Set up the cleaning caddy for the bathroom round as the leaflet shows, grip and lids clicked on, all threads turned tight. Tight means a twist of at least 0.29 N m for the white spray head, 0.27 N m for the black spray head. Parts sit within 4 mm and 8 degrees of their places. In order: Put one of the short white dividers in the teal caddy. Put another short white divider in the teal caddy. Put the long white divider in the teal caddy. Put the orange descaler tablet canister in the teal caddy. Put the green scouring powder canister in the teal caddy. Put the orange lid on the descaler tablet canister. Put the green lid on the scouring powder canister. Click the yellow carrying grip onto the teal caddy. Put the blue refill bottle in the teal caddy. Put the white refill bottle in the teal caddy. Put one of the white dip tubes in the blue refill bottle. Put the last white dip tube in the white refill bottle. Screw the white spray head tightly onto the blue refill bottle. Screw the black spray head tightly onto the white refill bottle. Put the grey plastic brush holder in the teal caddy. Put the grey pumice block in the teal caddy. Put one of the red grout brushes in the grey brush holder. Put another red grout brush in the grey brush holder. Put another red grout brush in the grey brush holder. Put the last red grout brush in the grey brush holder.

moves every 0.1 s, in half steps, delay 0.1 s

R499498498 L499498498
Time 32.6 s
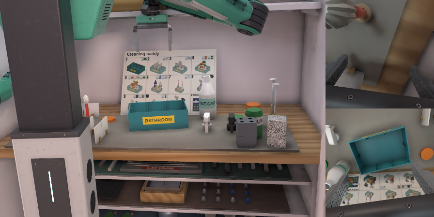C516 R490545606501600500400501503110e572517570 L365613642500600500400500504110e348571552

E510500
E535500
E569500
E598501
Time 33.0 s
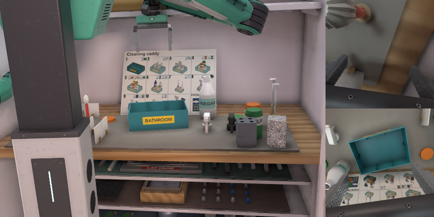C516 R491545606501600499400501503110e572517570 L365613642500600500400500504110e348571552

E615501
E611501
E588501
E554500
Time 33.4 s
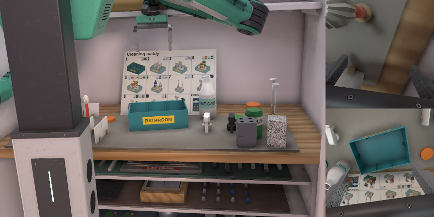C516 R491545606501600499400501503110e572517570 L365613642500600500400500504110e348571552

hold
hold
hold
hold
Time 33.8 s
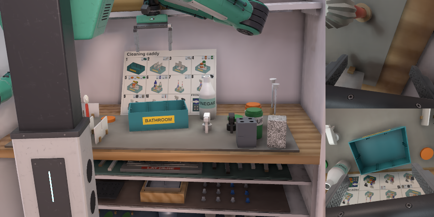C516 R491545606501600499400501503110e572517570 L365613642500600500400500504110e348571552

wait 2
R476512495500496500500e491502520 L504472496502502500460
R452526492500494500500e482502545 L512446494504504498460
R432536491500490500500e470504563 L536428487510508496462
R424542489500488500500e461506572 L561424478518514495500
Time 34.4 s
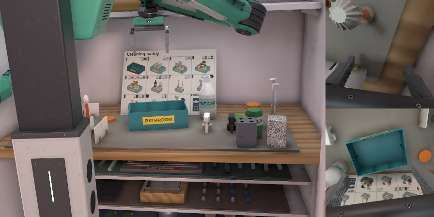C516 R484549605501600500400501500110e568517577 L367606641501600502400501506065e348571551

R422544489500488502500e453514570 L581420471522520495500
R430540489500490502500e450528554 L585420469524520493500
R442532490500492502500e453534538 L587418469526520493500
R456524492502494500500e465520529 L583420471524520495500
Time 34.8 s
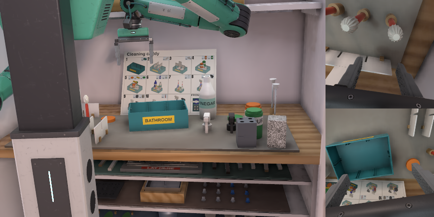C516 R468559604501600500400501491110e558522589 L386587635507598520402502521059e352572546

R476512495e483504519 L575428473522518497500
R490502498 L567434477520516497500
L553450480516512497500
L539460484512508498500
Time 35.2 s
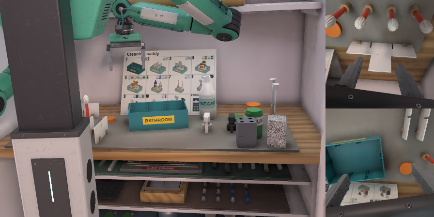C516 R465560603501600501401501490110e555523592 L400574630511594533405500532059e356573546

L520478491506504498500
L506492496
hold
hold
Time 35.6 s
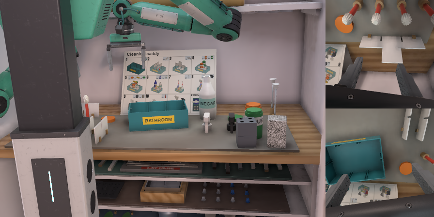C516 R465560603501600500401501490110e555523592 L403571629512593535406500534059e357573546

hold
hold
R498498496 L498498498
L498498496
R498498496
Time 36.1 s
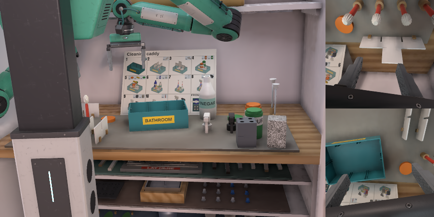C516 R465560603501600501401501490110e555523592 L403571629513593535406500534059e357573546

hold
L498498498
hold
B499496498
B494485491
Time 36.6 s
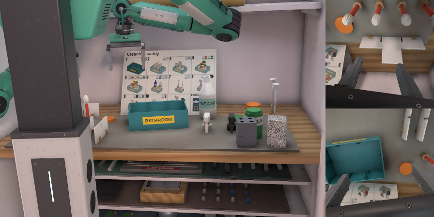C516 R466560603501600500401501490110e556523591 L404571629513593535406500534059e357573546

B488470482
R510498494500500502500 B483457475
B482452472
B482453472
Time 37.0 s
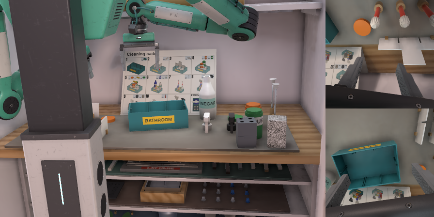C516 R486560593501600500400501496110e576523575 L426571623515593534408500540059e374573543

B485461476
B490475484
B494489494
B488495499
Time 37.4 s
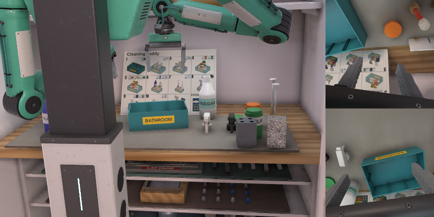C516 R501560585501600500400501501110e588523564 L442571618516593533410500544059e386573541

B474492500
B459487500
B450483500
B446482500
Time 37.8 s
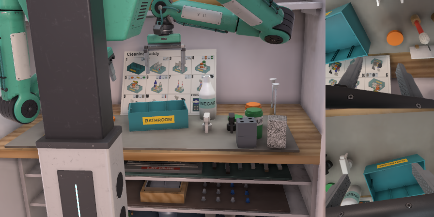C516 R503560570501600500400501501110e592523548 L444571603517593533410500544059e389573525

B450483500
B458486501
B471491501
B486496500
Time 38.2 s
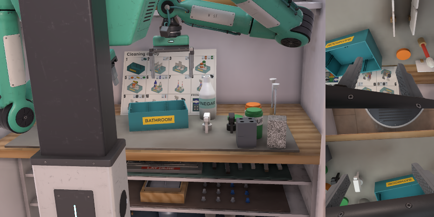C516 R506560551501600500400501501110e595523530 L448571584516593534410500544059e392573507

hold
hold
hold
hold
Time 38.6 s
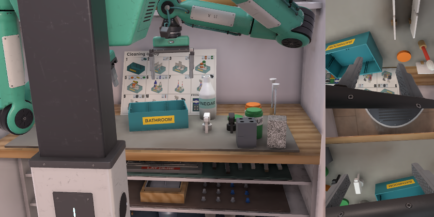C516 R507560552501600500400501501110e595523529 L448571585516593533410500544059e392573506

hold
R497498494
hold
hold
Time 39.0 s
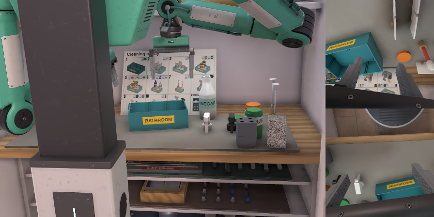C516 R506560551501600500400501501110e595523529 L448571584516593533410500544059e392573506

hold
hold
R497494496 L497494496
R498484498e500484500 L498484498e500484502
